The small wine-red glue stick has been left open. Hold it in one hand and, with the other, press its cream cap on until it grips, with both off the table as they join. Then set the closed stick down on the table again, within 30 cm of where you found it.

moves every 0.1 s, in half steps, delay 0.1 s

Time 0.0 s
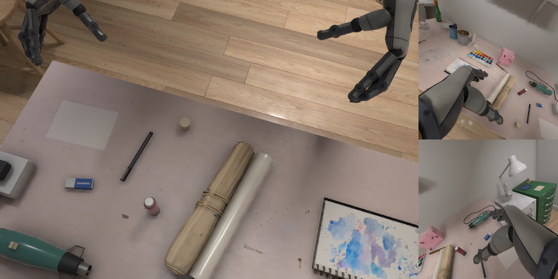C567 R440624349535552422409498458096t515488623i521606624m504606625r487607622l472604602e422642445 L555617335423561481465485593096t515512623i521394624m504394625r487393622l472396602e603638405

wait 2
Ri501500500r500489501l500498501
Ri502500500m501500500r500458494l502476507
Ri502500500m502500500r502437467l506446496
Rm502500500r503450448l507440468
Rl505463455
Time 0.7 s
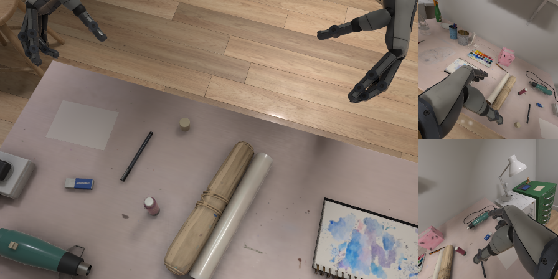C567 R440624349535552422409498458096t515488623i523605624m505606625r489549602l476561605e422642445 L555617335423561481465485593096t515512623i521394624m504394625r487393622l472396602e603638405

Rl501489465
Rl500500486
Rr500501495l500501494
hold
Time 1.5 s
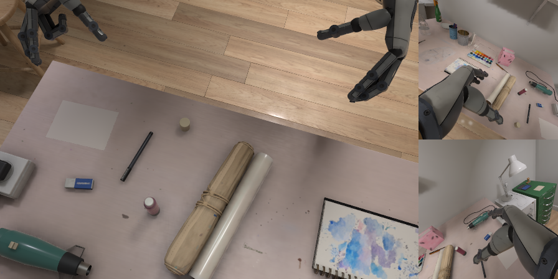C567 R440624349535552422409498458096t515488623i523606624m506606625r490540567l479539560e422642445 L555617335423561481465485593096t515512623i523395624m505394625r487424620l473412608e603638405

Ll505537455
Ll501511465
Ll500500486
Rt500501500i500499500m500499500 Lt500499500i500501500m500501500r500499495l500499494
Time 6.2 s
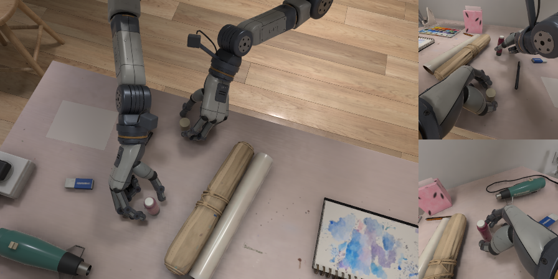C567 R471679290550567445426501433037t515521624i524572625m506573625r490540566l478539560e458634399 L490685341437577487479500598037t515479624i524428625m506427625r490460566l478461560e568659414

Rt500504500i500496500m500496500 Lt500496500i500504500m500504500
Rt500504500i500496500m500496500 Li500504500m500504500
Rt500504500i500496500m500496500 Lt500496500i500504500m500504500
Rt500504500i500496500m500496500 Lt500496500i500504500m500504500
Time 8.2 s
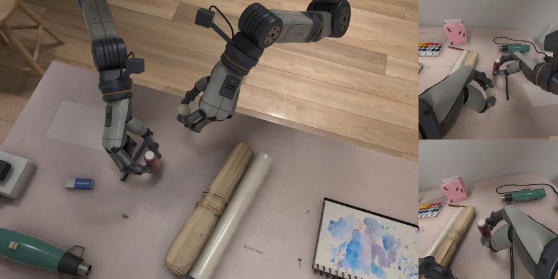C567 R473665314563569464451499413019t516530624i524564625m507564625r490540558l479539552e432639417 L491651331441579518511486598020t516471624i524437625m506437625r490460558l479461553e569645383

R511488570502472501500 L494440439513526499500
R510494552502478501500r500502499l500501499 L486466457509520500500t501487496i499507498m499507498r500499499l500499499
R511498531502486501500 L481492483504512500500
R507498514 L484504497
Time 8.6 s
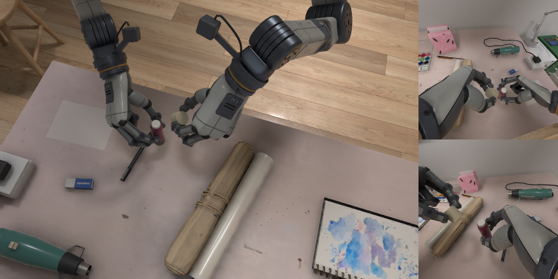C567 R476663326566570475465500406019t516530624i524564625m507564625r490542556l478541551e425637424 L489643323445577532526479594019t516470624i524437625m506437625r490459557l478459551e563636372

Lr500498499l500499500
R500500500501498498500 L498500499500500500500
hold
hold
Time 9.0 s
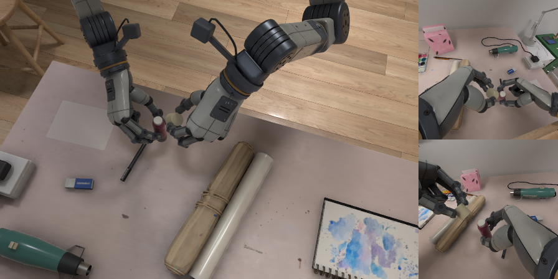C567 R476663327567570477467501406019t516530624i524564625m507564625r490542556l478541551e424637424 L488644322446577533527479594006t516462622i523442624m505442623r490457556l478458551e562636372

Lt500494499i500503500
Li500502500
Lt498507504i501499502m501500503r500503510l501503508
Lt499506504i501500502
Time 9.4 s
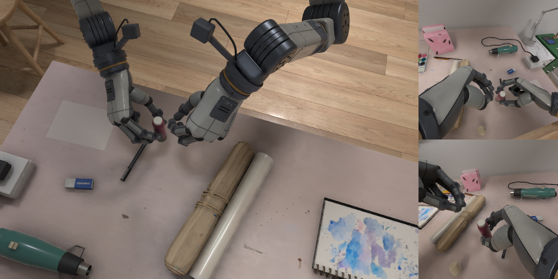C567 R476663327567570477467501406019t516530624i524564625m507564625r490542556l478541551e424637424 L488644323446577532527479594000t516458622i523444624m506444624r490458558l478459553e562636372

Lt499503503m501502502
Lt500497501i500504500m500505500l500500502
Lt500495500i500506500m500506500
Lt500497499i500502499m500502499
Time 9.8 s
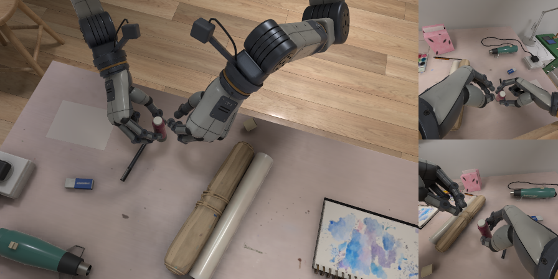C567 R476663327567570477467501406019t516530624i524564625m507564625r490542556l478541551e424637424 L488644323446577532526479594000t515460625i524446626m506448626r490460566l479461559e562636372

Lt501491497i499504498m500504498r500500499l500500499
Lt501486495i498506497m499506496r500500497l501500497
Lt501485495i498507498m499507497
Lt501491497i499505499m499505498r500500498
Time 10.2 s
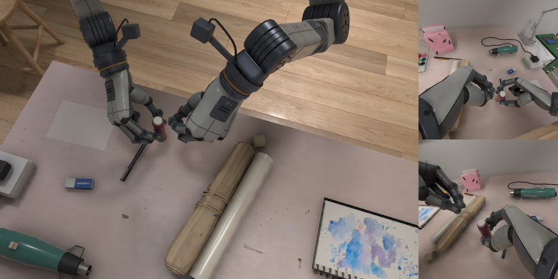C567 R476663327567570477467501406019t516530624i524564625m507564625r490542556l478541551e424637424 L488644323446577532526479594000t515456624i523448625m506449625r490460563l479461557e562636372

Lt500501499i500497500m500496500
Lt500518501i501485501m501482501r500500502l500500502
Lt500529501i501474501m501477501
Lt500527501i500478500m500477500r500500502
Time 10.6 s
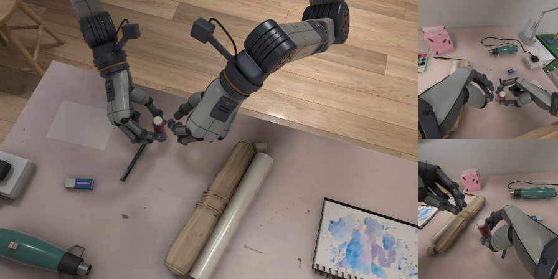C567 R476663327567570477467501406019t516530624i524564625m507564625r490542556l478541551e424637424 L488644323446577532526479594022t515471625i524434626m507434626r490460564l479461558e562636372

Li499485499m500486500r500500502l500500502
hold
Ll500500501
hold
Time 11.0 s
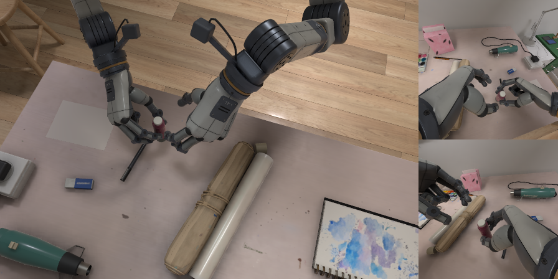C567 R476663327567570477467501406019t516530624i524564625m507564625r490542556l478541551e424637424 L488644322446577532526479594052t515487624i523419625m507420626r490460566l479461560e562636372

hold
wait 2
L514504502499496502500t500494500i500505500m500505500
L533510505497492503500
L561520509496488505500t500495500i500505500m500505500
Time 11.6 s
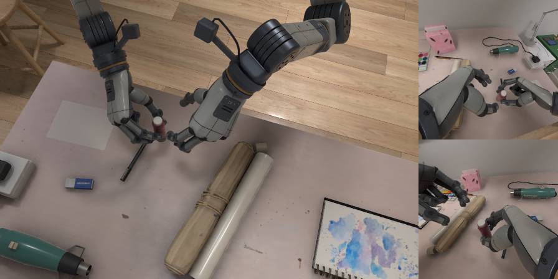C567 R476663327567570477467501406019t516530624i524564625m507564625r490542556l478541551e424637424 L491645323444577530524480595045t515483625i523423625m506424626r490460566l479461560e565638374

L586528513492482508500t500499500i500501500m500501500
L596532515492480509500t500494499i500503500m500503499r500499499l500500499
L598534516492478509500t500498499i500501500m500502499
L595536517492480509500t500493499i500504500m500505499r500500498
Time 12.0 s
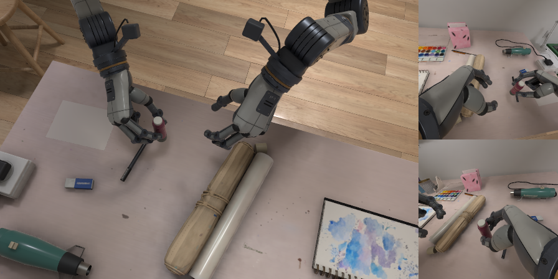C567 R476663327567570477467501406019t516530624i524564625m507564625r490542556l478541551e424637424 L511651326435575516510487599037t515478624i523426625m506427625r490460565l479461559e582645389

L593536516492480509500t500502500i500501500m500500501r500500501l500500501
L591538516492480509500t500502501
L593544516492480509500
L589550517492480508500m500499500
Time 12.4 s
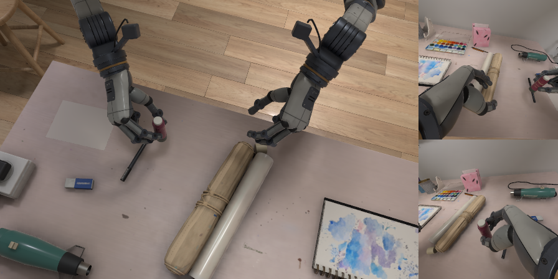C567 R476663327567570477467501406019t516530624i524564625m507564625r490542556l478541551e424637424 L531659329429570501496495600037t515479624i523427625m506427626r490460566l478461560e595647409

L583556514492480508500
L567560512494480508500
L548558510495484507500
L524548506496488505500
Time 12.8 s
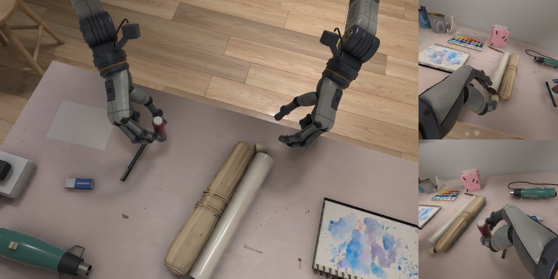C567 R476663327567570477467501406019t516530624i524564625m507564625r490542556l478541551e424637424 L545671331426566487481499598038t515480625i523427625m507427626r490460566l478461560e596648425

L504530502
L496516500500498500500
hold
hold
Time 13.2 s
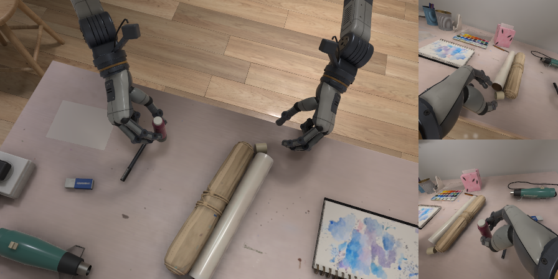C567 R476663327567570477467501406019t516530624i524564625m507564625r490542556l478541551e424637424 L546675331425565484478500598038t515480625i523427625m507427626r490460566l478461560e595649427

hold
Rt502513497m499493498r500501499l500501500 L495504496
L491512490501500498500
L484520487501500494500
L480522487501502494500
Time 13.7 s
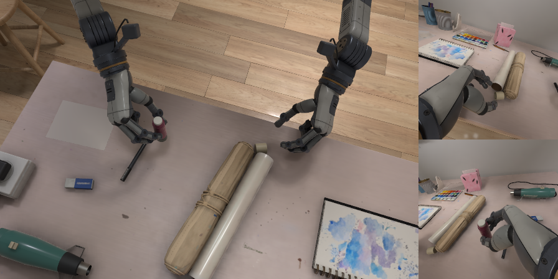C567 R476663327567570477467501406019t516530625i524563625m506563625r490543556l478542551e424637424 L545677329426566484478500598038t515480625i523427625m507427626r490460566l478461560e593650425

L475524492501502494500
L475524493501502492500
L477520499
L484514502502500496500
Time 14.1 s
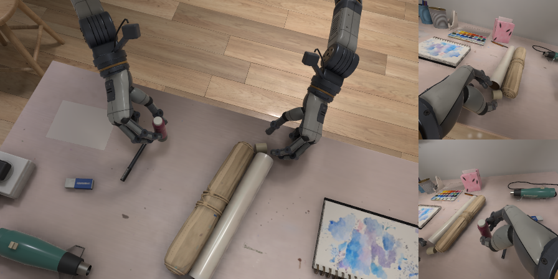C567 R476663327567570477467501406019t516529625i524563625m506563625r490543556l478542551e424637424 L539682327430569486480500598038t515480625i523427625m507427626r490460566l478461560e589653423

L488512502
L490510502
L490508502
L493506501
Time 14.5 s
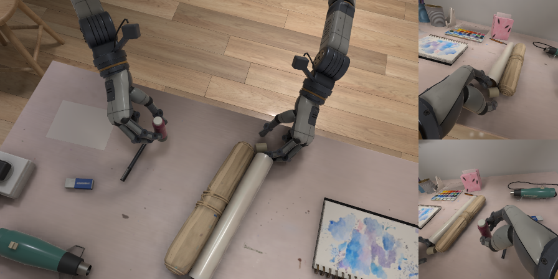C567 R476663327567570477467501406019t516529625i524563625m506563625r490543556l478542551e424637424 L537685328430570486480500598038t515480625i523427625m507427626r490460566l478461560e586654423

hold
L500502500
Rt500514496m500495498
L500500500
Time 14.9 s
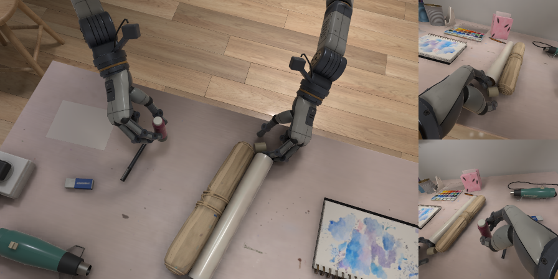C567 R476663327567570477467501406019t516530625i524563625m506563625r490543556l478542551e424637424 L536685328430570486480500598038t515480625i523427625m507427626r490460566l478461560e586654423

hold
L500500500
L500502500t500494500i500504500m500506500
hold
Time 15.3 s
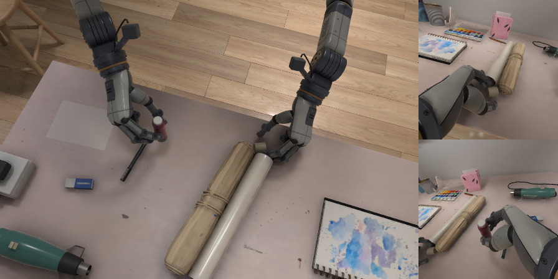C567 R476663327567570477467501406019t515530625i524563625m506563625r490543556l478542551e424637424 L536685328430570486480500598037t515479625i523427625m507427626r490460566l478461560e586654423

Lt500494500i500504500m500506500
Lt500495500i500504500m500506500
Lt500495500i500504500m500506500
Lt500498500i500504500m500501500
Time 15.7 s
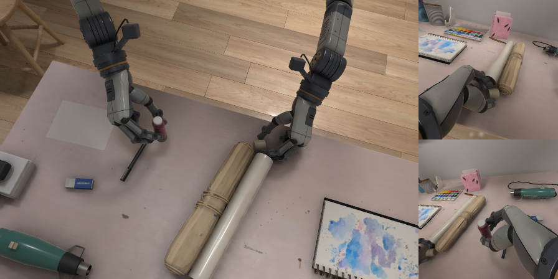C567 R476663327567570477467501406019t515530625i524563625m506563625r490543556l478542551e424637424 L536686328430570486480500598024t515473625i523433625m507435626r490460566l478461560e586654423

Lt500500499i500504500m500500499
Li500504500
Li500505500
Li500505500
